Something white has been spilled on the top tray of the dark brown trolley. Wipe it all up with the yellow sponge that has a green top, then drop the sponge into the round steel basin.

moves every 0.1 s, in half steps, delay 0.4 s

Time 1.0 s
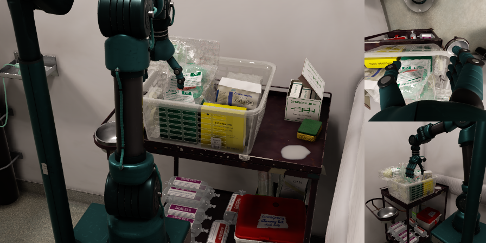C531 R481680609500600500405500531108t500435645i535561647m512561647r488561647l465561647

R601500450499504498500t500508500i500497500m500497500r500497500l500497500
R605500455499504498500t500502500i500497500m500497500r500497500l500497500
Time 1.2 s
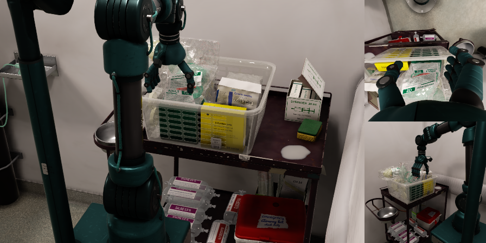C531 R490680601500600501405499532098t500439645i535555647m512555647r488555647l465555647

R609500460499504498500t500513501i500492500m500492500r500492500l500492500
R608500464499504498500t500501500i500499500m500499500r500499500l500499500
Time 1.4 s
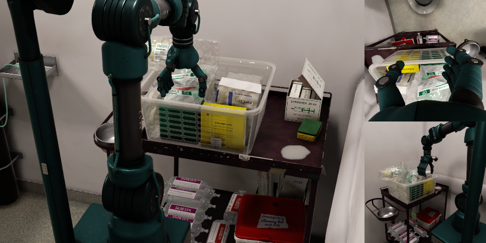C531 R500680595499600502406499533090t500442645i535551646m512551646r488551646l465551646

R610500468500504500500t500502499
R610500468502504499500t500500499i500503500m500503500r500503500l500503500
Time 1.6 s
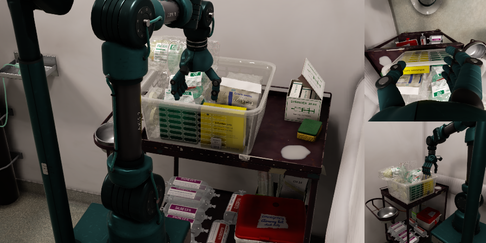C531 R510680590499600502406499535085t500446645i535549646m512549646r488549646l465549646

R612502469501504497500
R612506473499504498500
